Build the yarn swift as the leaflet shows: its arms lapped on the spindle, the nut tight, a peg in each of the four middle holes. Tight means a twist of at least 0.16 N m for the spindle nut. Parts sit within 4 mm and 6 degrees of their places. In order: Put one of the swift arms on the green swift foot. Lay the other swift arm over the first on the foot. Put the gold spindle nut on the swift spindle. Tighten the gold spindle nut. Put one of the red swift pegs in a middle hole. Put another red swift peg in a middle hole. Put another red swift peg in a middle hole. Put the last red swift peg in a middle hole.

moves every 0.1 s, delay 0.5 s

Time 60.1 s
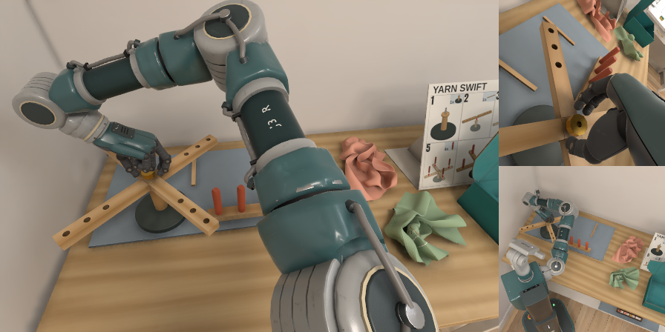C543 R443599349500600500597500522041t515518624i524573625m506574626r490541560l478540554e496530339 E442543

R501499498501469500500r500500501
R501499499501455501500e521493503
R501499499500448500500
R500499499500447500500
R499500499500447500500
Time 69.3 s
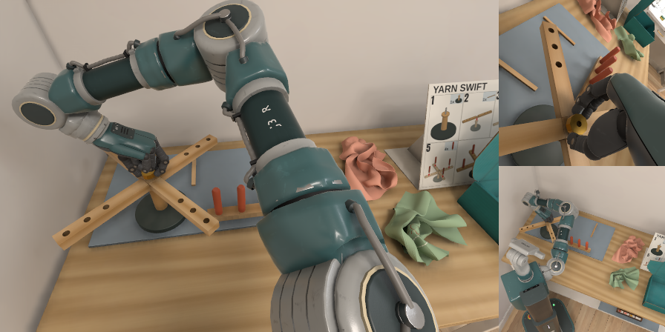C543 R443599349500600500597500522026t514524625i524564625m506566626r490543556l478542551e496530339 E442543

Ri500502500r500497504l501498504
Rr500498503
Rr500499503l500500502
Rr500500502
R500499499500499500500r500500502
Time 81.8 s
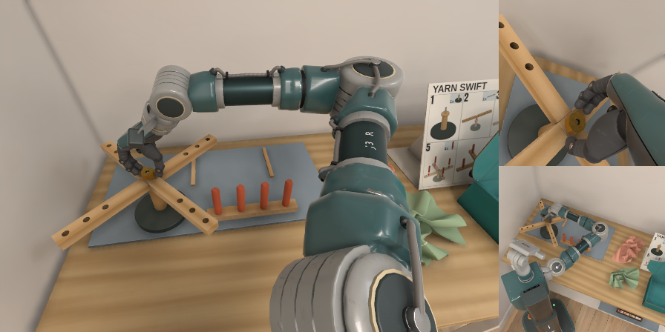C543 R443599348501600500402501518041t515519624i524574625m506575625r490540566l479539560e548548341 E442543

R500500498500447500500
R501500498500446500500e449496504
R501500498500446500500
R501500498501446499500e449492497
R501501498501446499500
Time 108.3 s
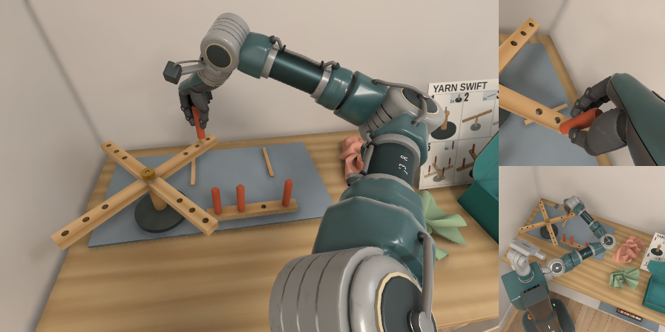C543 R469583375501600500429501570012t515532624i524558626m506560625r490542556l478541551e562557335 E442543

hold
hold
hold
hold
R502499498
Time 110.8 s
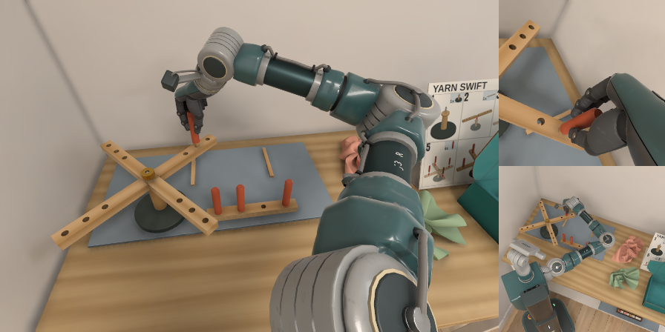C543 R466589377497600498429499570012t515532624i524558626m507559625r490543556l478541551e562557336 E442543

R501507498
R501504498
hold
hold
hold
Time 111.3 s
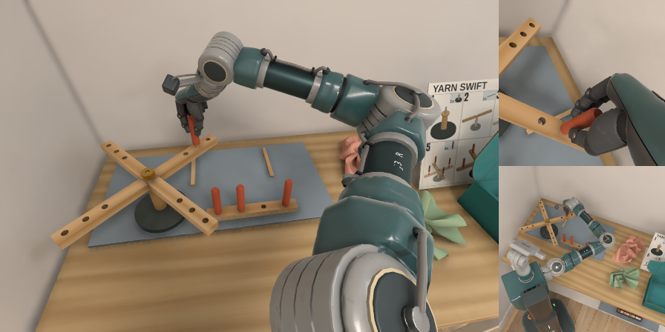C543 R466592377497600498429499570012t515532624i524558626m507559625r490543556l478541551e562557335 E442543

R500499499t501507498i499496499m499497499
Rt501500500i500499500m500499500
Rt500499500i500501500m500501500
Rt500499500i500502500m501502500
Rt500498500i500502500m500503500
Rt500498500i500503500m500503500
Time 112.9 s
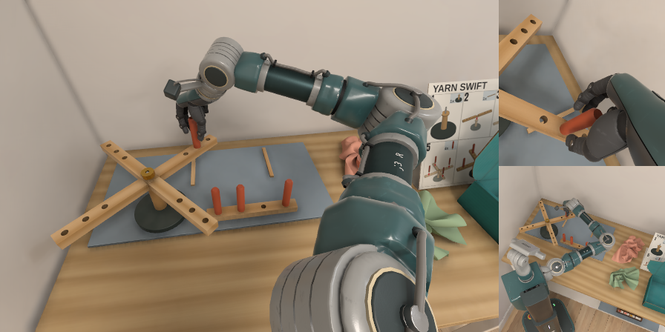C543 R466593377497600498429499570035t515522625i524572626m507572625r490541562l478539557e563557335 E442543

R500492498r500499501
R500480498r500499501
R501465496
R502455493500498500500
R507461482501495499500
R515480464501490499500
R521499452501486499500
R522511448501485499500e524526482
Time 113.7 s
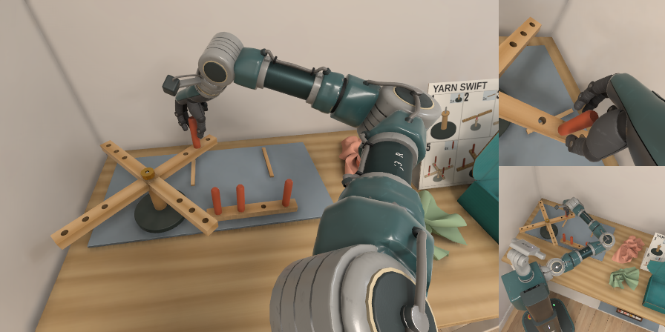C543 R466589377497600498429499570036t515521625i524572625m507572625r490540566l479539560e562557335 E442543

R520521451501486498500e524530481
R517531457500487498500
R514541466500490498500
R509545477500493500500
R506541486500496500500e516518480
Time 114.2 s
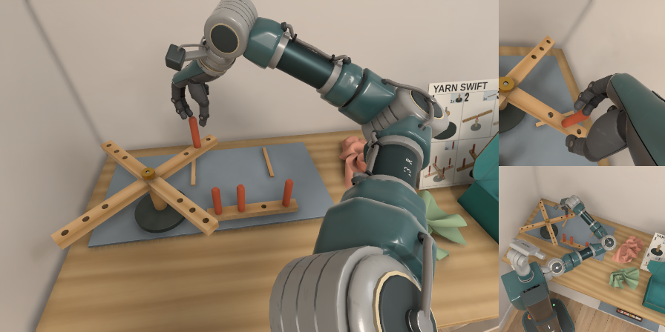C543 R471575364498600499420499561036t515521625i524572625m507572625r490540566l479539560e566559333 E442543

R503531493
R500520497
R499512498
R500506499
R500502499
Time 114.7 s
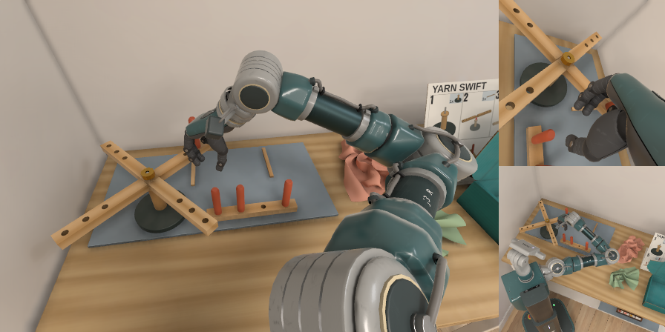C543 R479593345500600501410500543036t515521625i524572625m507572625r490540566l479539560e578572322 E442543

hold
hold
hold
hold
hold
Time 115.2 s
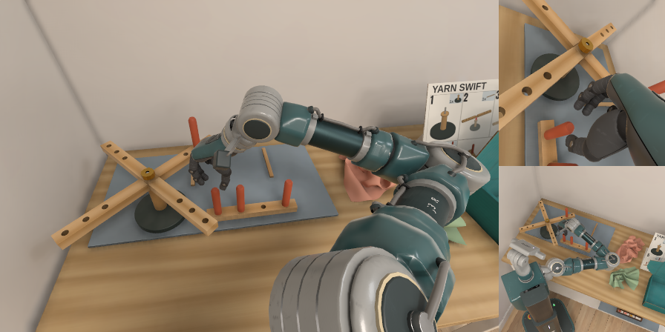C543 R480603343500600500409500542036t515521625i524572625m507572625r490540566l479539560e580575319 E442543

R499500500
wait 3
R501509498
R502519498
R502525498e505506492
R501527498e504506493
R500524499e502504495
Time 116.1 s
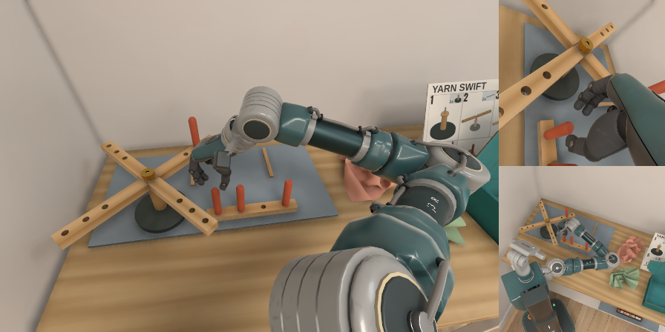C543 R480604343500600500409500542036t515521625i524572625m507572625r490540566l479539560e580575319 E442543

R500520499
R500514499
R500509499
R499504499
hold
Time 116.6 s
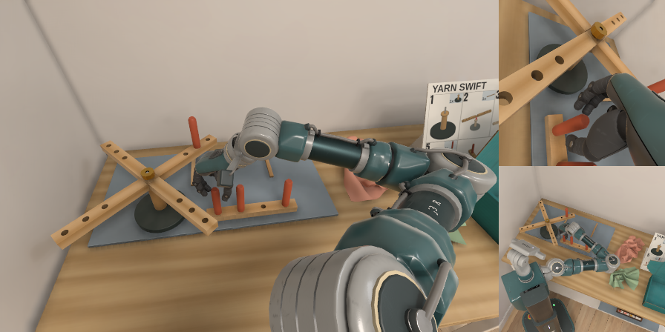C543 R481616343500600500409500542036t515521625i524572625m507572625r490540566l479539560e582576316 E442543

R500500499
hold
Rt500504500i500498500m500497500
Rt500506500i500496500m500495500
Rm500495500
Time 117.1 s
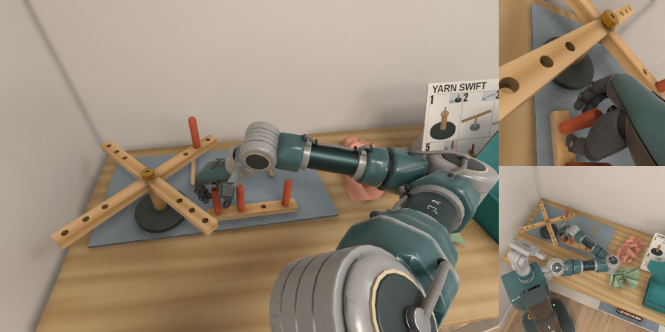C543 R480620343500600500409500542036t515521625i524572625m507572625r490540566l479539560e583576316 E442543

Rt500505500i500496500m500495500
Rt500505500i500496500m500495500
Rt500505500i500496500m500495500
Rt499504500i500496500m500495500
Rt499505500i500496500m500495500
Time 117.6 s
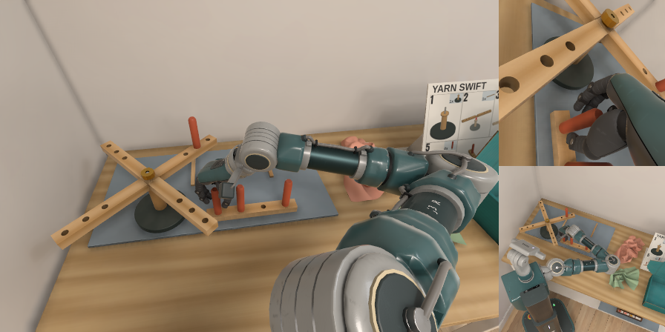C543 R481620343500600500409500542028t515525625i524569625m507568625r490540566l479539560e583576315 E442543

Rt499500500i500496501m500499500
Ri500496500
Rt500500499i500495500
Ri500494499
Rt501508498i499498499m499496499l500500499
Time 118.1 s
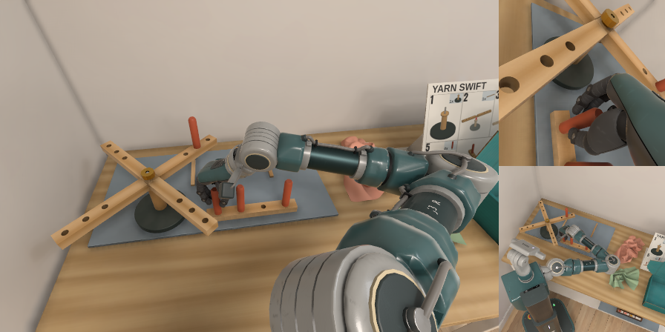C543 R481620343500600500409500542016t515531625i524563625m507562626r490540566l479539560e583576315 E442543

Rt501514496i499497498m499494497r500500497l500500497
Rt502518495i498495498m499493497l501500497
Rt501514496r500500497
Rt501510498i499495499m500494498r500500497l501501497
hold
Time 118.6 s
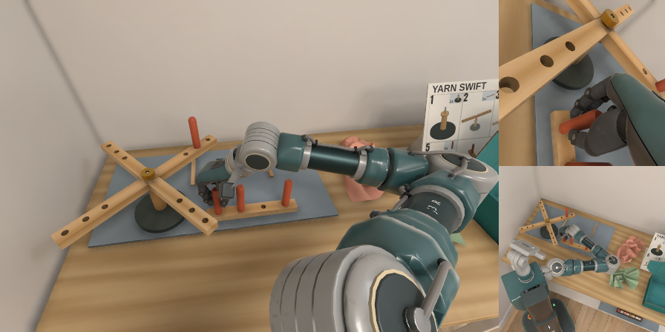C543 R481620343500600500409500542014t515530625i524558626m506561626r490540566l479539560e583576315 E442543

Rt500510497i499495498r500500497
R499497499r500500497l500500498
R499486499
R499472499r500501497l500500498e496501503
R497458497e494499507
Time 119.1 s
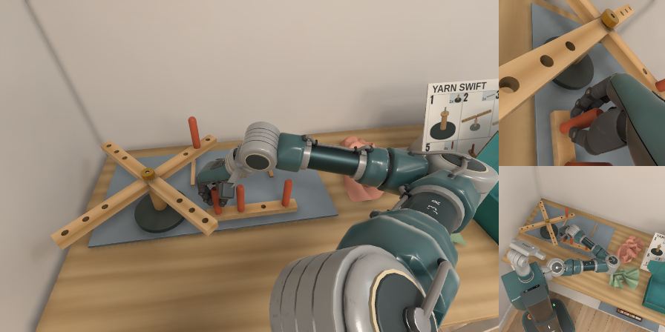C543 R481620343500600500409500542012t515533625i524559626m506561626r490540561l479540555e583576315 E442543

R492449496500499500500e489493515
R484448493t500511497r499501499l500501499e483484523
R477451490500498499500t500513496i499494498m500493497e475477529
R467457486500497499500t500511497i499495499m500494498r499501499l500501499
R460465483499496500500r500502499l500501499
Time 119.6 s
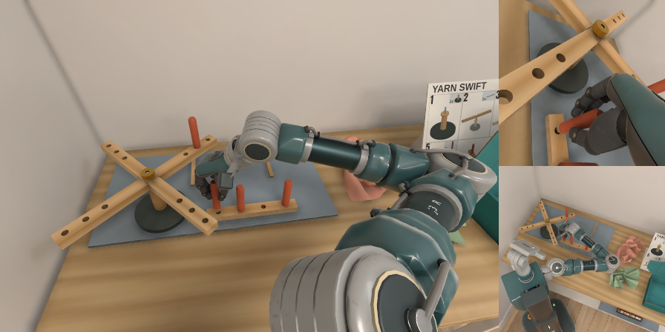C543 R480612343500600500409500542012t515533624i524559625m506561626r491541558l479540553e582576316 E442543

R454475481499496500500m500494497
R450483479500496500500t501510497
R448489479500496500500
R448493478500496501500
R448497478500496501500t501513496i499495498m500493497e451466510
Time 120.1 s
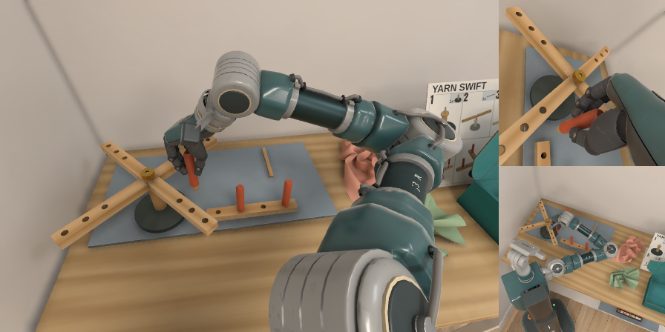C543 R468587338500600501408500539012t515533624i524559625m506561626r490542556l478541551e571566329 E442543

R448499478500496501500t501514496i499494498
R451501480500496501500t501515496m500492497
R455504482500496501500
R467507487
R480509491501499501500
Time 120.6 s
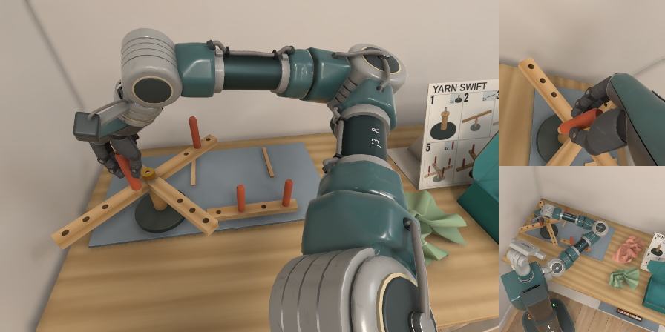C543 R442580328501600500405501532012t515532624i524559626m506561625r490543556l478542551e547544342 E442543

R492509495500499501500
R498506498t500510497i499495498m499494497
R501503500
hold
hold
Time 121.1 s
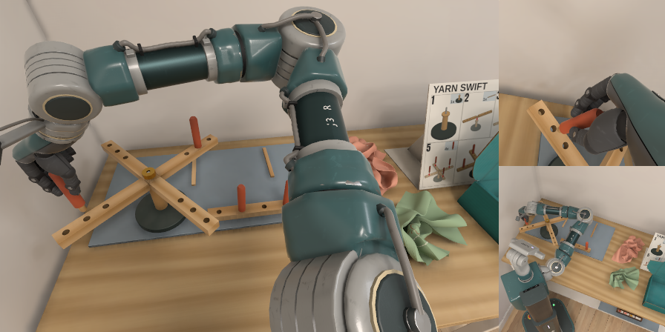C543 R420583320501600500403501526012t515533625i524559626m507561626r490543556l478542551e522532343 E442543

hold
R502503498501500500500
R503506497502500500500e502499500
R503506497
R502503498501500499500
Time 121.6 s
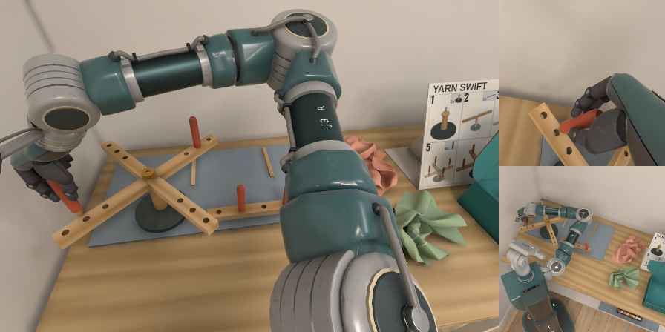C543 R418585319500600500403500525012t514533625i524558625m506561625r490543556l478542551e519533343 E442543

R501502499
hold
hold
hold
R501502498
R500505498
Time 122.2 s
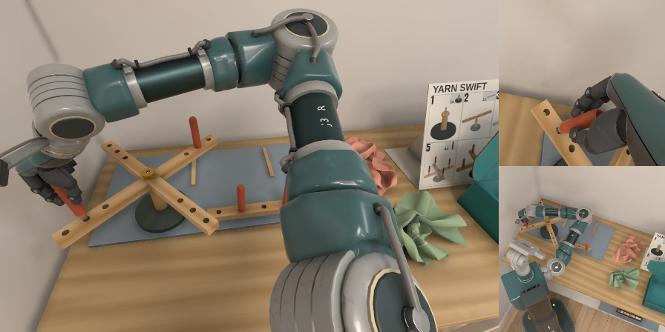C543 R419587319501600502403500525012t514533625i524558625m506561625r490543556l478542551e519533343 E442543

R500506499
R500505499
hold
hold
hold
R501505498
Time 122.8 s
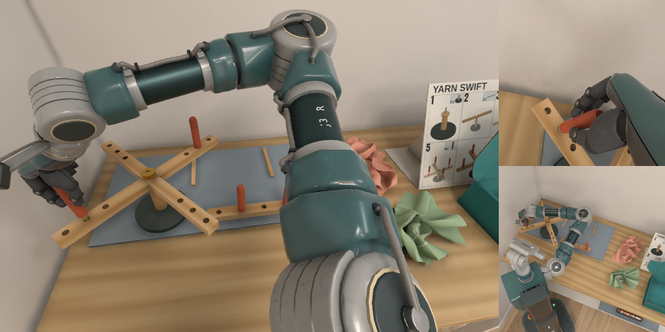C543 R419589319501600502403501525012t514533625i524558625m506561625r490543556l478542551e519533344 E442543

R501509498
R503508497
R504503496
R503500496
hold
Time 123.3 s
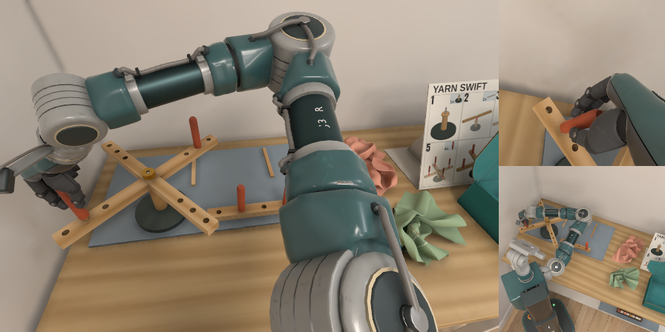C543 R419590319501600502403500525012t514533625i524558625m506561625r490543556l478542551e519534344 E442543

hold
hold
Rt500505499i499498500m500497499
Rt499500500i500499500m500499500
Rt500499500i500501500m500501500
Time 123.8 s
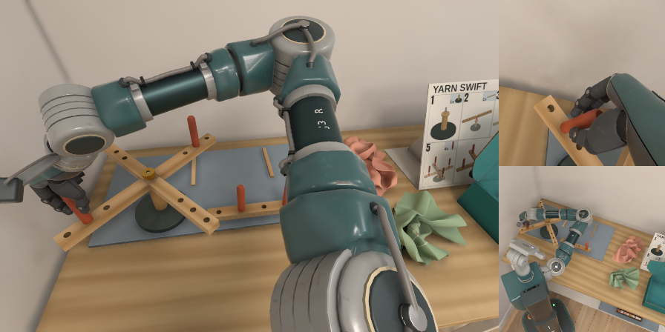C543 R420593318501600502403501525012t514533625i524558625m506561625r490543556l478542551e519535344 E442543

Rt500499500i500502500m500502500
Rt500498500i500503500m500503500
Rt500497500i500503500m500503500
Rt501492500i500509500m500508500r500498504l500499503
Rt501492500i500510500m500508500
Rr500498507l501498506
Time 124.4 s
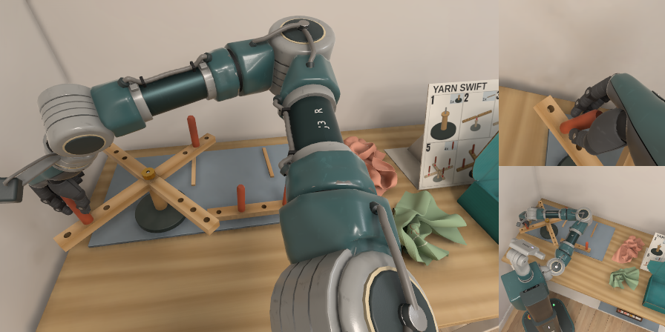C543 R420593318501600502403501525016t514531625i524560625m506562626r490543556l478542551e519535344 E442543

Rr500500504l500499503
Rr500500504l500500503
Rl500500502
Rr500500502
Rr500500502
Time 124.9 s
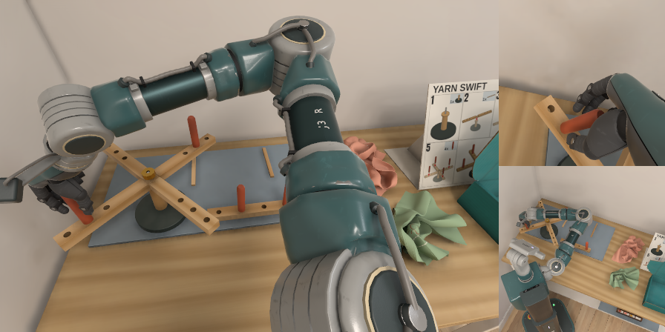C543 R420593318501600502403501525034t515522625i524570626m506571626r490541560l478541554e519535344 E442543

Rl501500501
Rr500499501
Rr500499501
Rl500499501
R501492499
R501480498
R503466499e507489497
R507456500500499500500e511486496
R520462504500497500500
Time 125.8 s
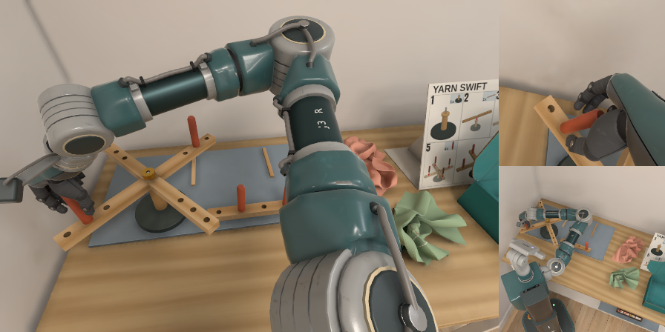C543 R420593318501600502403501525036t515521625i524571626m506572626r490540566l479540559e519535344 E442543

R538481510500495500500
R551499515500493500500
R554507516499492500500
R553509515500492500500
R552510514500492499500
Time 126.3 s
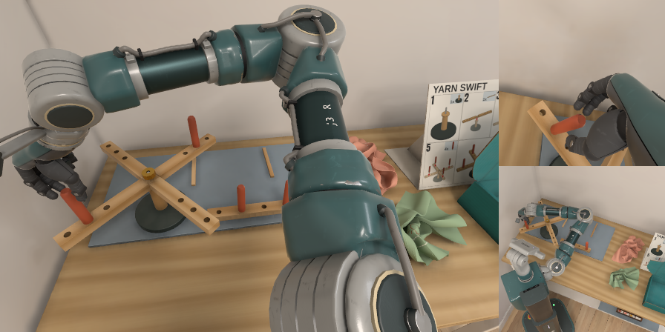C543 R422581318501600502403500525036t515521625i524571626m506572626r490540566l479539560e522531343 E442543

R552512514500492499500
R553512515500493500500
R553512515500493500500e542545472
R553512515500492499500
R552512515500492499500
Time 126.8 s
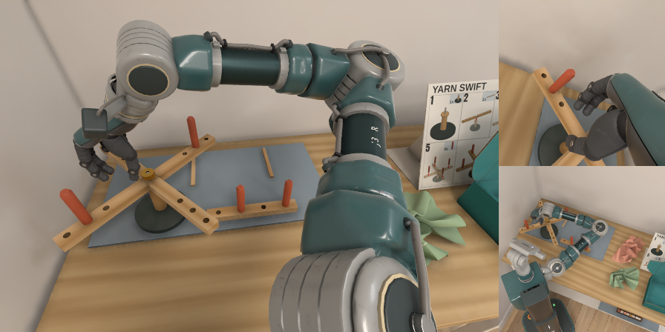C543 R446578326500600501401500513036t515521625i524572626m506572626r490540566l479539560e549545341 E442543

R553512515500493499500
R553512515500493499500e521533468
R553512516500492499500
R552513516500492499500
R552514516500493499500
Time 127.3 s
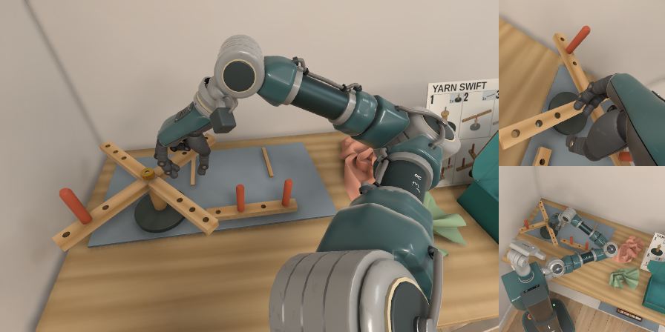C543 R474584334499600501400499499036t515521625i524572626m506572626r490540566l479539560e572567328 E442543

R550516515500493499500e509515478
R547518514500493499500e507512481
R537518512500494498500e510499484
R524516508e510491489
R512513504500499499500
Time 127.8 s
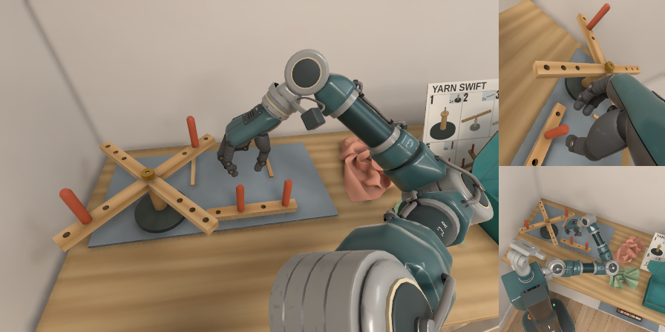C543 R502591342499600501401499485036t515521625i524572626m506572626r490540566l479539560e584584311 E442543

R504509501
R500505500
hold
hold
R499500499
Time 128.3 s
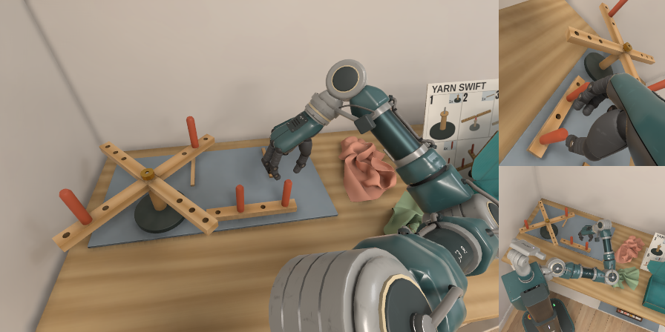C543 R524601349500600500403500474036t515521625i524572626m506572626r490540566l479539560e589587300 E442543

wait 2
R500509500
R500520500
R500526500
R500527499e500508493
R500525499e499508494
